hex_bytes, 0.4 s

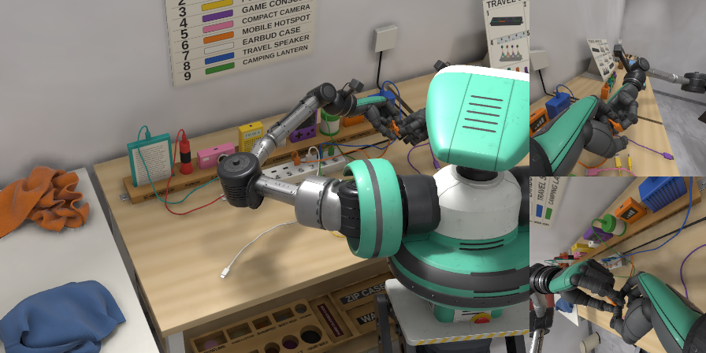R 338 1166 1438, -72 5 -69, -43 75 50, 0, tips 17 37 105, 18 59 107, 7 45 63, -10 43 56, -22 42 51. L 336 1159 1445, 64 65 -41, -59 8 -80, 11, tips 15 -28 124, 15 -65 126, 7 -44 73, -10 -40 66, -21 -39 59. Base. Camera 1324, 0 67 74, 100 -1 0

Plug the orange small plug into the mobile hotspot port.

800800800800800800FFA8008008008008008008008008008008008008008008007FA7B57C65BF7AF98AE17800800800800800800800800800800800800800800800800800800
